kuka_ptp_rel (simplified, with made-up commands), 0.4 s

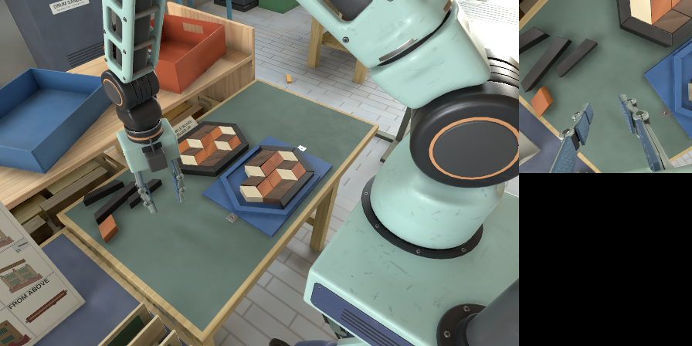R joints -18 47 -9 108 15 26 22, 484 91 777, -1 0 -100, -40 -92 0, 50. Torso joints 365. Base. Camera 28 350 1343, 43 -56 -71, -79 -61 0

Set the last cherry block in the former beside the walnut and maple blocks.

PTP_REL {A1 -6.56, A2 7.21, A3 -1.18, A4 -17.56, A5 -1.01, A6 10.81, A7 6.37}
